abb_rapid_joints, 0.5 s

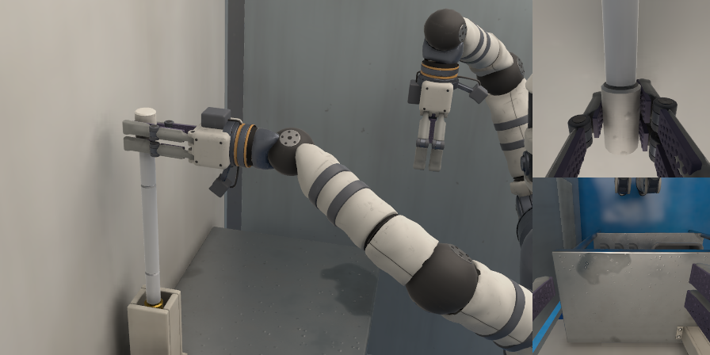R joints 168 21 76 79 -31 -112 63, 266 -92 352, 0 0 -100, 0 100 0, 120. L joints 140 28 76 61 -128 -37 59, 693 205 460, 100 -2 1, 2 100 0, 29. Torso joints 422. Camera 301 1098 846, 20 -88 -43, -97 -23 3
T_ROB_R: MoveAbsJ [168.5,20.9,76.4,79.1,-31.3,-111.9,62.7], vmax, fine, tool0;
T_ROB_R: g_MoveTo 120.0;
T_ROB_L: MoveAbsJ [139.7,27.5,76.0,61.2,-127.5,-37.0,58.6], vmax, fine, tool0;
T_ROB_L: g_MoveTo 29.2;
Set_torso [422.3];

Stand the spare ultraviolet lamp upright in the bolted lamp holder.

T_ROB_R: MoveAbsJ [168.4,20.9,76.4,79.1,-31.3,-111.9,62.7], vmax, fine, tool0;
T_ROB_L: MoveAbsJ [130.4,35.4,76.5,78.1,-150.6,-40.6,78.8], vmax, fine, tool0;
T_ROB_L: g_MoveTo 0.5;
